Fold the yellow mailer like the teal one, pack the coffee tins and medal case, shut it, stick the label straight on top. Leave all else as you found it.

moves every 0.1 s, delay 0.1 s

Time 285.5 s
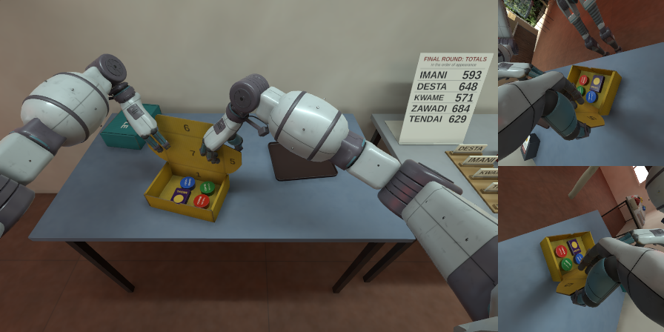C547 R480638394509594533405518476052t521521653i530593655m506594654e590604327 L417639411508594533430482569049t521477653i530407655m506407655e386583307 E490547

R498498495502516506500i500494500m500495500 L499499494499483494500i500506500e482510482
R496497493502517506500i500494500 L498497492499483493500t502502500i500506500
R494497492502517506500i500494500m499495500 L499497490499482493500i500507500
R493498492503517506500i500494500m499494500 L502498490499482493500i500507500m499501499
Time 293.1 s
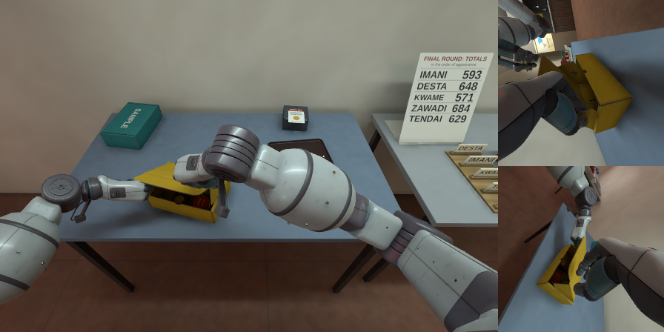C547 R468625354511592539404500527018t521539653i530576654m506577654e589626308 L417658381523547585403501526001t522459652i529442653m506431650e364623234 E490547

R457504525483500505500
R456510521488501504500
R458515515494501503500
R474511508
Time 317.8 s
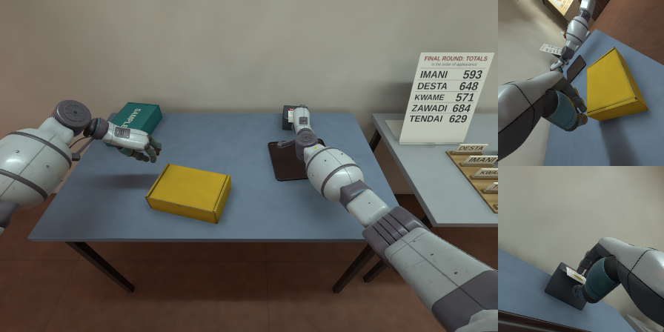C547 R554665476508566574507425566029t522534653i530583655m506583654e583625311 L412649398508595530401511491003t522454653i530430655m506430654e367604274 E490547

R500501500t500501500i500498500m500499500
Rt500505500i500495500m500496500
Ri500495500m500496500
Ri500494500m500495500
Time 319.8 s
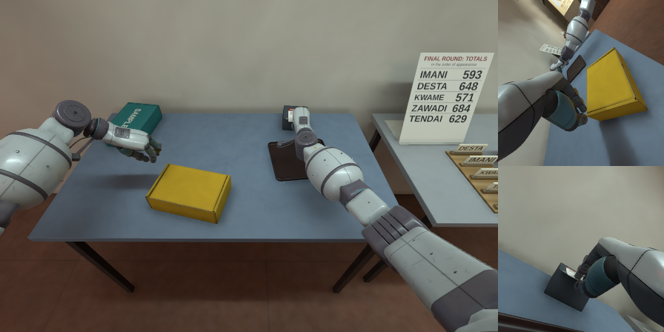C547 R554664476508566574507425566003t521543654i530566655m506568654e583625311 L412649398508595530401511491003t522454653i530430655m506430654e367604275 E490547

R502483513t501510497i500495498
R500481508499501500500i499495498m500498499
R500477500t501507498i499494498m500497499
R499471493500500500500e520496496
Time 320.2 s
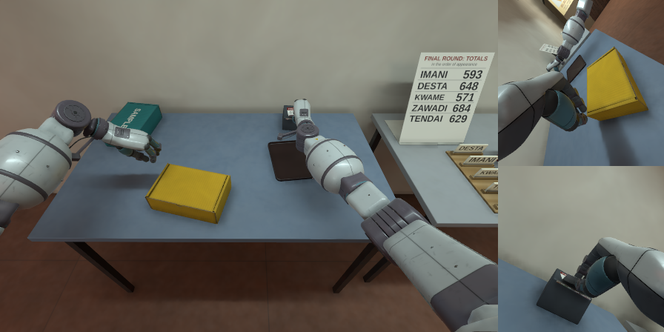C547 R555657480509567574508426567000t521548652i530564654m506567654e583622314 L412649398508595530401511491003t522454653i530430655m506430654e367604274 E490547

R499466485t501508498i500493498m501496499e529496491
R497464479t502510497i500492497m501496498e531497488
R491464479500501501500t502511497e523498490
R482466481500502501500e512499494
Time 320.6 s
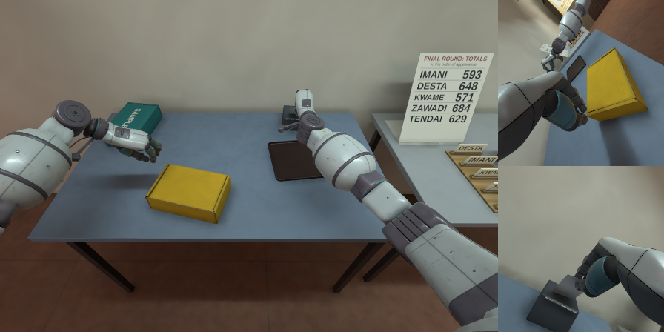C547 R554642473509567574508426566000t521547653i530563654m506566654e593621311 L412649398508595530401511491003t522454653i530430655m506430654e367604275 E490547

R471479476500502501500e502506493
R463493470500503501500e494515489
R459500466501503502500e488519487
R459500466501503502500
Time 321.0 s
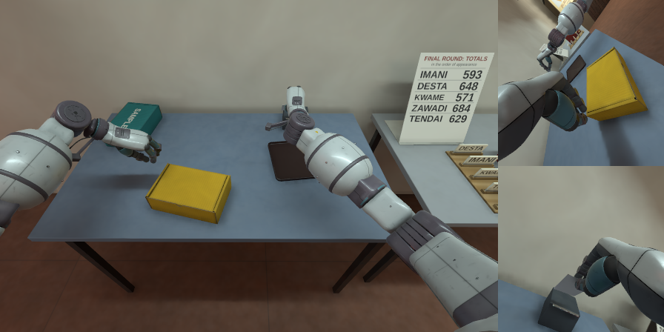C547 R541635461510567573512426566000t521548653i530563654m506566654e596624307 L412649398508595530401511491003t522454653i530430655m506430654e367604274 E490547

R460498466501503501500
R460501465500503501500e482517488
R459502465500503501500e481516489
R459500467501503501500e478516489
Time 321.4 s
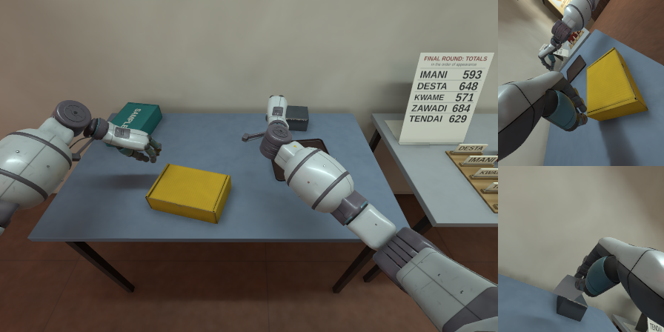C547 R525635448511567573516426565000t521548653i530563654m506566654e589632301 L412649398508595530401511491003t522454653i530430655m506430654e367604275 E490547

R459501466500502502500e475516488
R460501466500503502500e474515488
R460500466501503501500e473514489
R459502465500503501500e472514488
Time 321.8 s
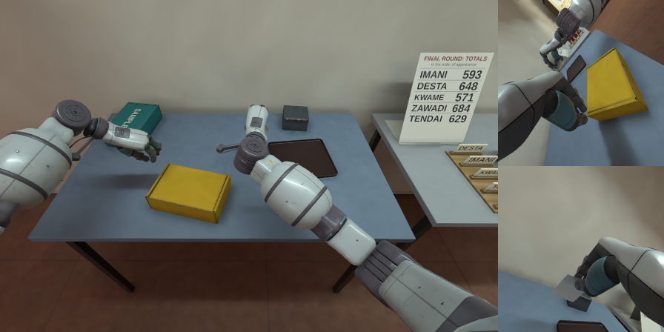C547 R506635431513567573521426564000t521548653i530563654m506566654e579639296 L412649398508595530401511491003t522454653i530430655m506430654e367604275 E490547

R459502466500503501500e471513488
R459500466501503501500e470512488
R460501466500503501500e469511488
R460501465500503501500i499491497m500495498e468510487
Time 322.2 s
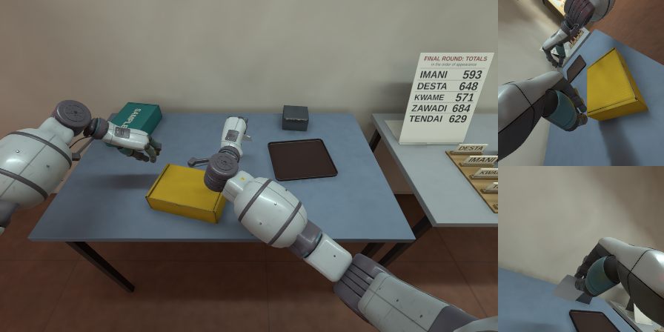C547 R488635416515566573525426562000t521548653i530563654m506566654e566644291 L412649398508595530401511491003t522454653i530430655m506430654e367604274 E490547

R460500466500503501500e468508487
R460501466500502501500e467507487
R461501466500503501500e467506487
R460502465500503501500e466505487
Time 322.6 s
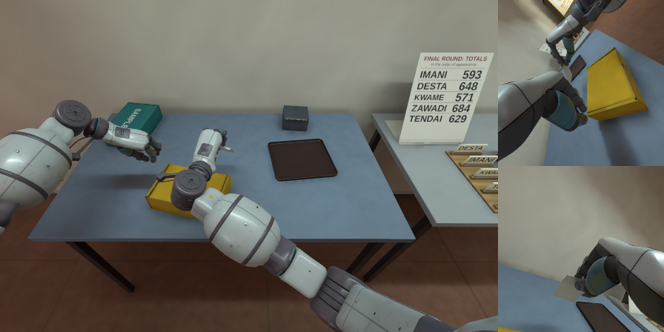C547 R471636401516567573528426561000t521547653i530562654m506565654e552648285 L412649398508595530401511491003t522454653i530430655m506430654e367604275 E490547

R460501466500503502500e466504486
R461501466500503502500e467502489
R460500466500503501500e475495504
R463500468500502501500e483488518
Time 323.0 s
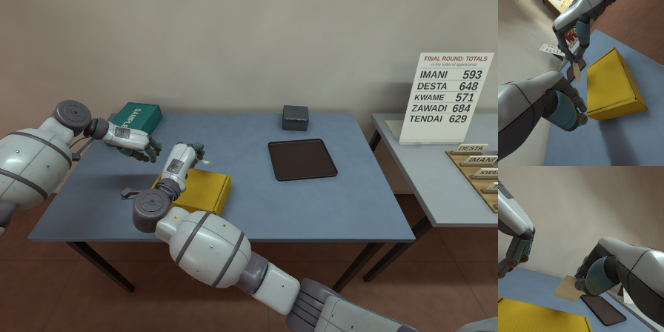C547 R453636385517567572533427560000t521547653i530562654m506565654e537650279 L412649398508595530401511491003t522454653i530430655m506430654e367604274 E490547

R478500482e491490515
R494501495e497496506
R501502500
R501500501500500500500
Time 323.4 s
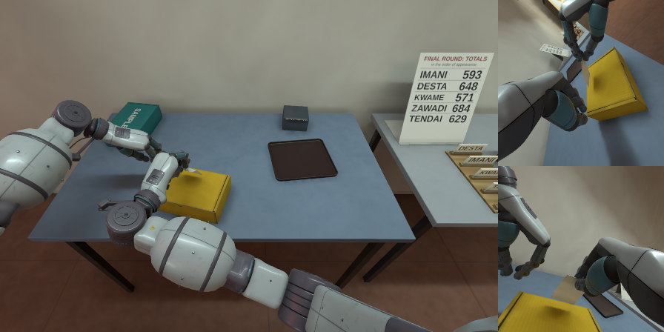C547 R445637378518567572534427559000t521547653i530562654m506565654e533647284 L412649398508595530401511491003t522454653i530430655m506430654e367604274 E490547

hold
R500502501 L502500500500501500500
R502511504500498499500 L512499502499503501500
R504521508499496497500 L524497504498506502500
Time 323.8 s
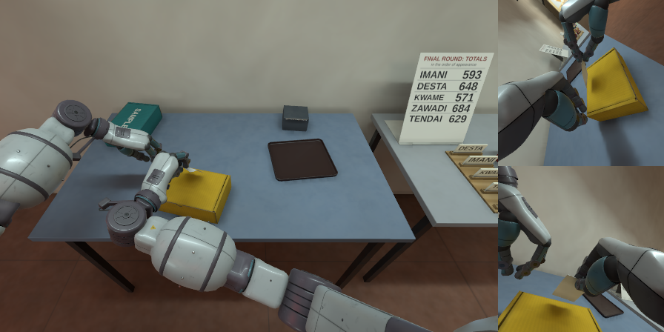C547 R445637379518567572534427559000t521547653i530562654m506565654e533647285 L413649398508595530401511492003t522454653i530430655m506430654e368604275 E490547

R504524507499496498500 L531496505497508503500
R502521502 L531496505497508503500
R498519495501499500500e503503496 L530496504497507503500
R496518489502500500500e502503495 L529500502497507503500
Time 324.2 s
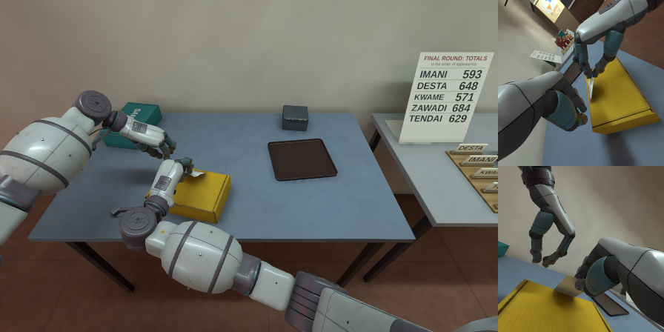C547 R446647380517567573530426561000t521547653i530562654m506565654e536648283 L425647400507597525400507503003t522454653i530430655m506430654e373603282 E490547

R496516487503500499500 L529503500497507502500
R498515488504500499500 L529506498497508502500
R498516489504500499500 L527510496497508503500
R498515490504500499500 L526514494497507503500
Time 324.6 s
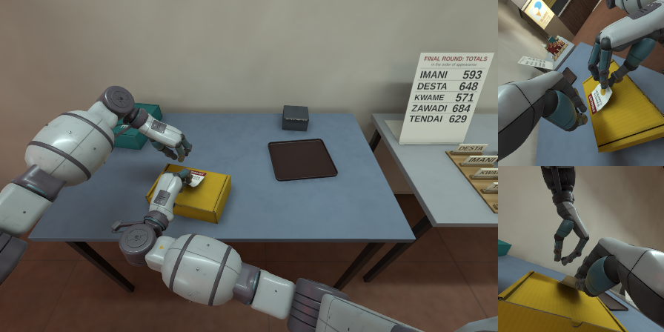C547 R445654375517563576529423557000t521547653i530562654m506565654e537649281 L438649400506598520401503514003t522454653i530430655m506430654e380602290 E490547

R497513491504500499500 L524516492497507503500
R497511493 L522517492497507502500e512502508
R499506497501500500500 L513519495498504501500
L504521497
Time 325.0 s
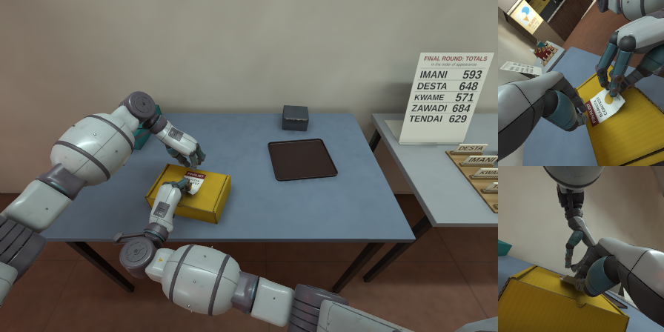C547 R444659372518559579528420553000t521547653i530562654m506565654e537650278 L448656396504599515403500524003t522454653i530430655m506430654e386604294 E490547

L499520498
L499515498
L500507499
L499506499
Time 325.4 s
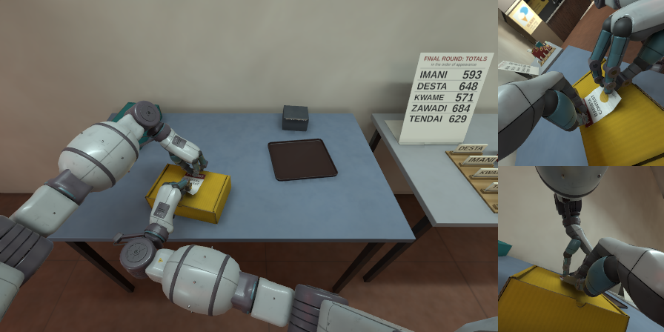C547 R444659372518558579528420553000t521547653i530562654m506565654e537651278 L448663396504599515403501524002t522454653i530431654m506430654e388606294 E490547

L498506494
L496505489
L494505486
L495505486i501496501
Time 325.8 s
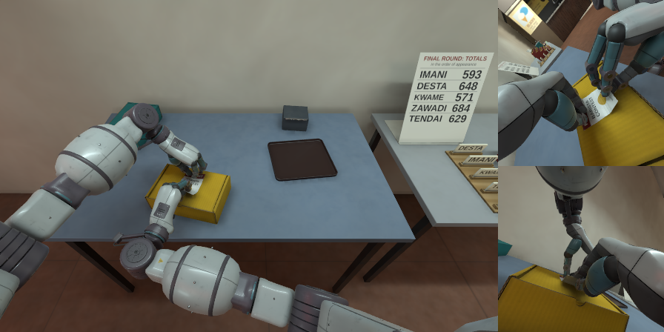C547 R444659372518559579528420553000t521547653i530562654m506565654e537651278 L447663393504599515403500524001t521454653i529433654m506430654e386607291 E490547

L497507490
L498508496i501495502
Li501494502
hold
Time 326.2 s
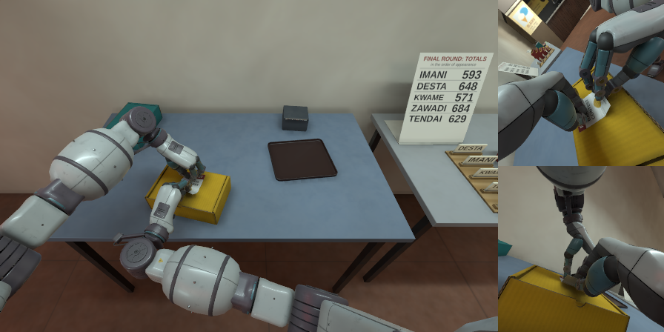C547 R444659372518559579528420553000t521547653i530562654m506565654e537651278 L447663390504599515403501524001t521454653i530434653m506430654e383608289 E490547

Lt500499501i501493503
Li501492503
hold
Li501491502
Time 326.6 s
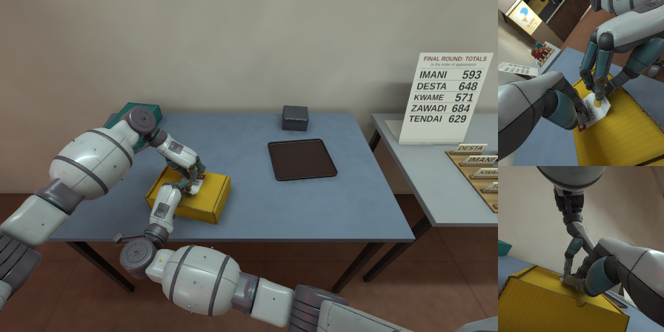C547 R444659372518559579528420553000t521547653i530562654m506565654e537651278 L447663390504599515403501524000t521453654i530433654m506430654e384608289 E490547

Lt500501500
Li501491503
Li501491503
R500499502 Lt501502500
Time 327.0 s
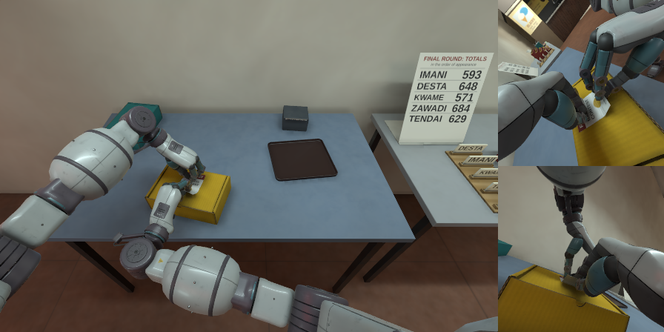C547 R444659372518559579528420553000t521547653i530562654m506565654e537651278 L447663390504599515403501524001t521453654i530432654m506430654e383608289 E490547

Li501490503
hold
Lt500500499
Lt500499500i501489503
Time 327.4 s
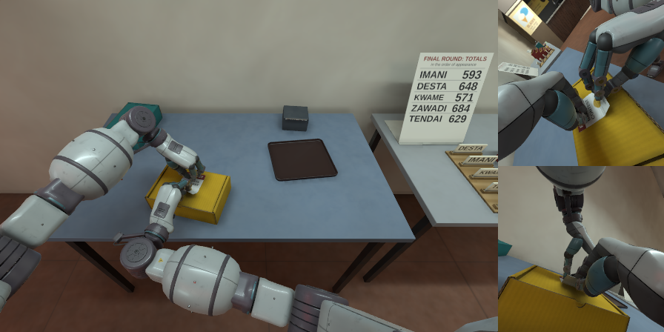C547 R444659372518559579528420553000t521547653i530562654m506565654e537651278 L447663390505599515403501524002t522454654i530432654m506430654e384608289 E490547

R500499501t501506498i500496498m500498498
R500498502t501500500i500499500m500499500
R500497503t500499500i500501500m500501500 Li501488503
R500497502i500501500
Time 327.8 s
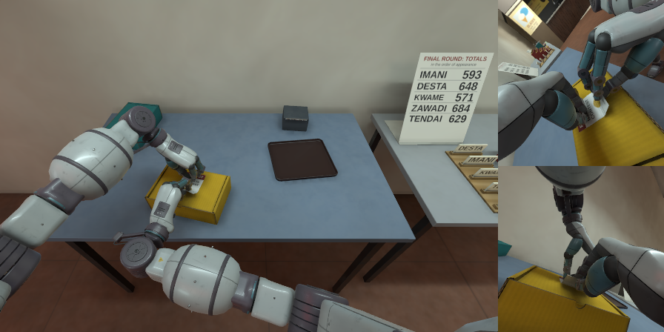C547 R444658373518559579528420553000t521546653i530563655m506566654e537650278 L446663390505599515403501524001t522453654i530432654m506430654e384608289 E490547

R500498502
R501498502i500501500m500501500
R501497502t500498500i500503500m500503500
R501497502t500494499i500508500m500507500 Li501488504
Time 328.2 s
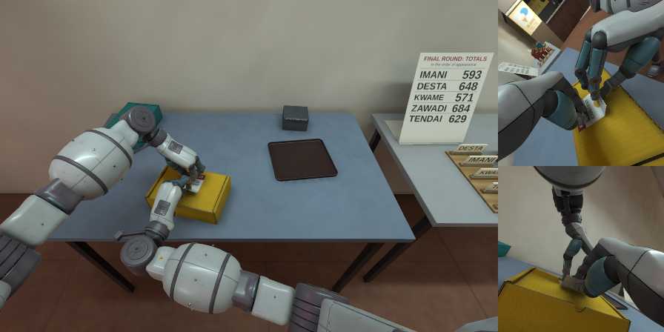C547 R445657373518559579528420553000t521544653i530564654m506567654e537650279 L446663390505599515403501524002t522453654i530431654m506430654e384608289 E490547

R501497502t500498499i500505500m500503500
R500498502t500496499i500509500m500505500
R500498501t500494499i500509500m500507500 Li501487503
R500498499t500490499i500512500m500511500
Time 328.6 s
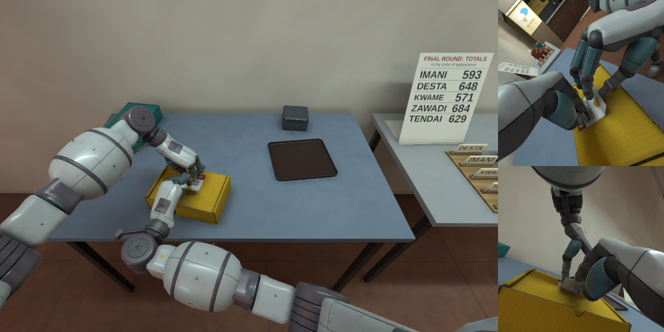C547 R445656374518559579528420553014t521538653i530572654m506572654e537650279 L446663390504599515403501524001t522453654i530432655m506430654e383608289 E490547

R499498496t501488500i500511501m500511501
R498499492t501491500
R496499489t501495499i500504500
R495498486t501499499e499501497 Li501487503
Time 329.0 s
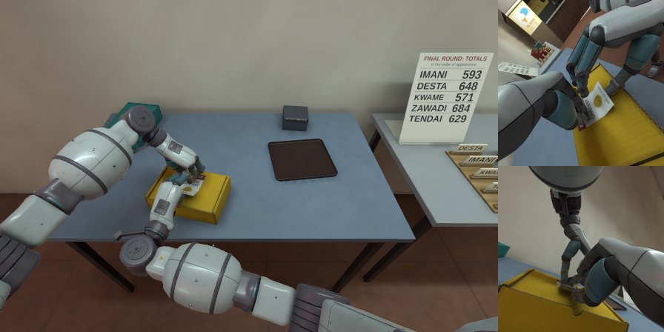C547 R445656372519558579528420553040t521524653i530584655m506584654e537650278 L446663389505599515403501525002t522453654i530431655m506430654e383608288 E490547

R494498484t501501499
R493498482t501503499 Li500490502
R493498483t501504499 Li499491502
Rt500505501 Li499492502
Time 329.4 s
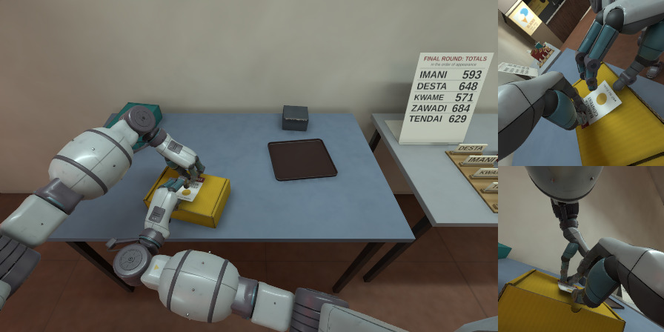C547 R443655366518558579528420552040t522525652i530585654m506585655e537651277 L446663389505599514403501525004t522453654i530427655m506430654e383608289 E490547

Rt500505501 L500510501501500501500i499493502
Rt499505501 Li500494502
hold
Li500495502
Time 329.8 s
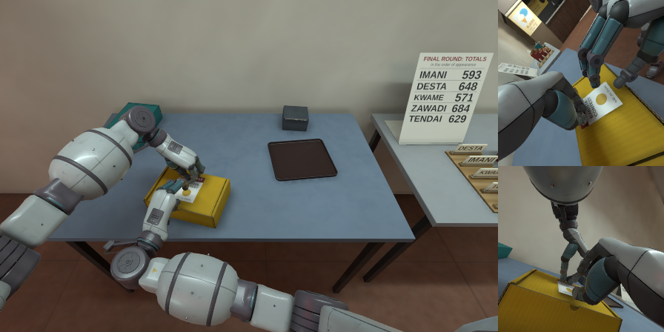C547 R443655365518558579528420553034t521530653i530585654m506585655e536652276 L446663389505599514403501525003t522453654i530428655m506430654e383608289 E490547

R500502501
R500503502 Li500495501
R500503502 L500510502i500495501
Li500496501
hold
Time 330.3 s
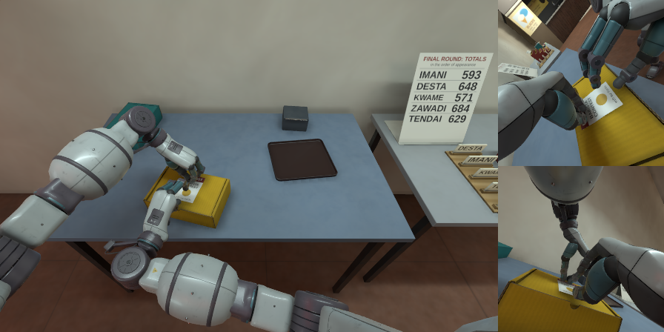C547 R443656365518559579528420553033t521531653i530585654m506585655e537652276 L446663389505599514403501525003t522453654i530428655m506430654e383608289 E490547

hold
R495500486495499499500t500503500i500497500m500496500 L500507501501501501500i501497501
R492500472491498498500t500506500i500494500m500495500 L500505500501502501500
R496505471492498498500t500509500i500491500m500495500e502506485 L500505499
R502513476493498499500t500504500i500496500m500495500e507505488 Li500497500
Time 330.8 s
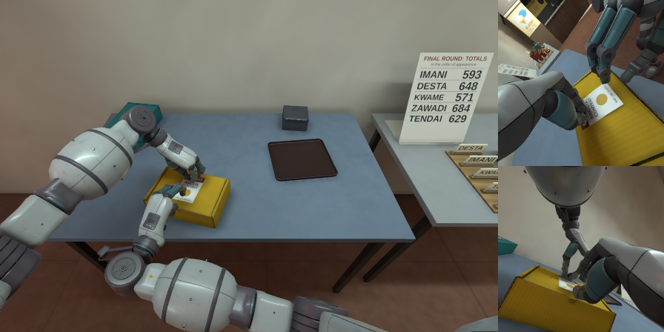C547 R441656358518564575526423559028t521533653i530582654m506582655e536653272 L447662389505599515404501527003t522453654i530429655m506430654e383608288 E490547

R505517479494499499500t500503500i500495500m500495500 Li500498500
R505519482494499499500t500499500i501500500m500499500
R504526493491498498500t500503499i500497499m500500499
R503531504489498498500t500501500i500499500m500498500
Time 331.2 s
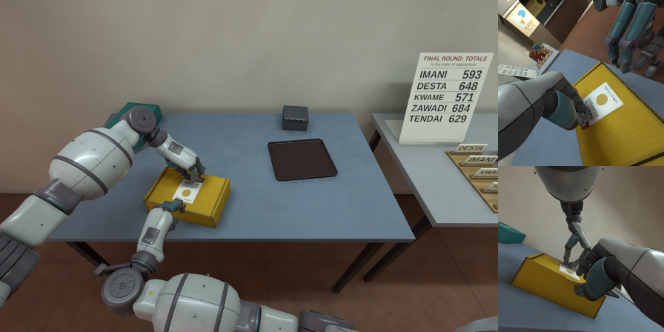C547 R442662349517570569523429566018t521538653i530576655m506576655e539655266 L447663389504599515404500527003t522453654i530429655m506430654e383608288 E490547

R502526508493498499500i500501500m499500500 Li500499501
R502516507t500503500i500498500m500499500 L499504499
R501507504499500500500t501510498i500494499m500497499 L498505494
Rt501513496i499491497m501496498 L496505487i501500500
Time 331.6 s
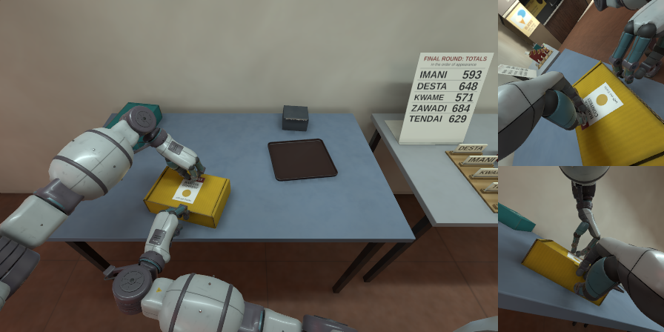C547 R443672350517576563520435573016t521539653i530576654m505576654e540656264 L447663389504599515404500527003t522453654i530429655m506430654e383608288 E490547

R501506503t501511497m500495499 L495505483
Ri500496499 L494505481
Rt500502500i500499500m500500501 L494505480
Rt499490503i501506502m500505502 L493505479e485501483
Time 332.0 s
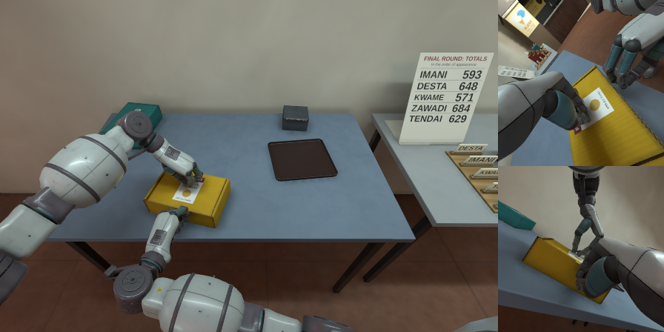C547 R443673350517576562520435574000t522551650i529568652m506570652e540656264 L445663382504599516404500527002t522453654i530431654m506430654e379609282 E490547

Ri500506502m500506503 L494505479i500498501
Rm500507503 L494505480
Rm500507503 L495505482i500497501
Rm500508503 L495505485
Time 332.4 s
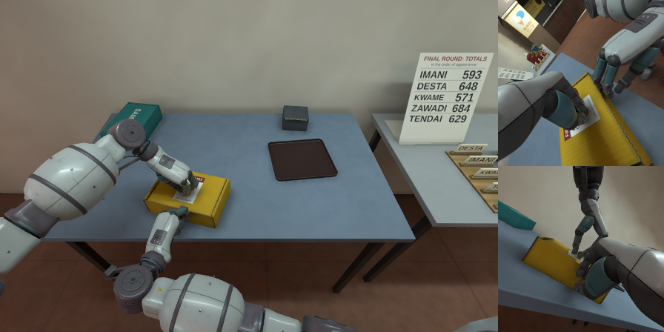C547 R443673350517577562521436574009t521543653i530574654m506571653e540656264 L443663374504599516404500527001t522453654i530432654m506430654e373610275 E490547

L497505490
R500499500t500498500i500502500m499510503e501499504 L498503495i500496501
R498495493t500495500i500505500m499514502 L499494498
R497488485t500492500i500509500m499518501 L499482499t500501500i500495501m500499500
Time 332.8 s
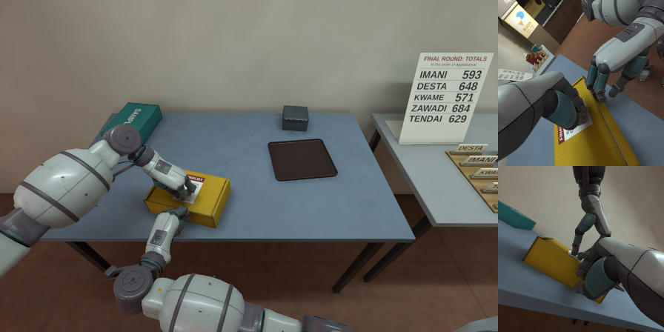C547 R443673350517577562521436574012t521541653i530574654m506574654e540656265 L441663369504599516404500527002t522453654i530431655m506430654e370610272 E490547

R504475481t500490500i500511500 L497468501t500505500i500496500m500495500
R516464483t500489500i500511500m501507499e514502498 L493462501t500508500i500494499m500492500
R527462489t500488500i500511500m501504499e522501501 L482466505t500511500i500492499m500490500
R533465495t500488500i500511500m501506499e527501502 L470476510t500512500i500490500m500489500
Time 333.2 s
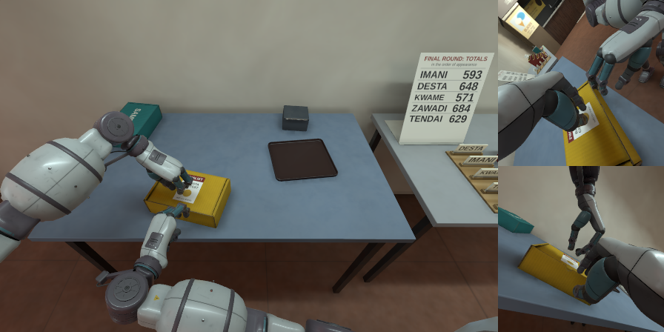C547 R446663343517577562520436574037t521531653i530586654m505591655e543657263 L440651369504599516404500527011t522457654i530425655m506426654e367606273 E490547

R537469499t500488500i500511500m500509499e530500503 L463484514t500512500i500489500m500489500
R540472502t500488500i500511500m500510500e532499504 L460488514t500512500i500489500m500488500
R541472503t500490500i500510500m500509500e532498504 L459488513t500512500i500489500m500489500
R538474502i500506500e529497503 L460488513t500512500i500489500m500489500
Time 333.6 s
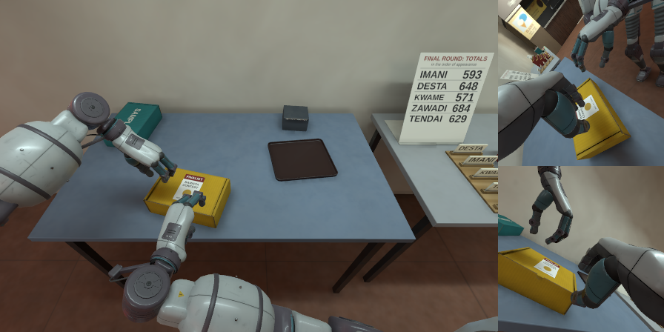C547 R459650342516577562520436574059t521519653i530597654m506598654e556657264 L427643374504599515404500527034t521469654i530414655m506415654e364600274 E490547

R524484501 L461488513t500512500i500489500m500489500
R508495501 L463489512t500511500i500489500m500489500
L477495507
L492499503
